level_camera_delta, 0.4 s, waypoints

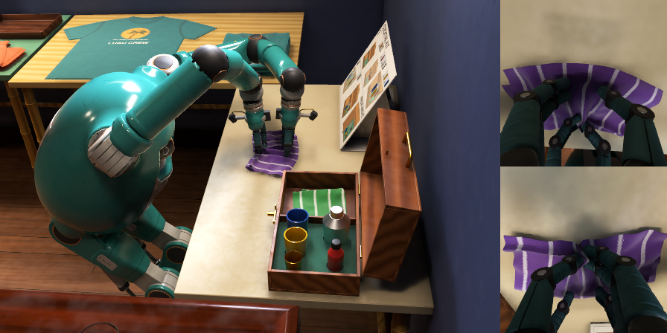R -25 1008 1539, 9 100 0, 9 -1 100, 0, tips 0 -7 145, 12 7 146, -12 6 147. L 59 1000 1530, -9 100 2, -8 1 -100, 40, tips 0 30 146, 12 -28 147, -12 -27 147. Base. Camera 1825, -3 57 82, 100 6 0

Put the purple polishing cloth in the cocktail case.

R500502499499500500501t500523487i500482492m500478489 L500504499500500500505t500502500i500497500m500496500 B501500500
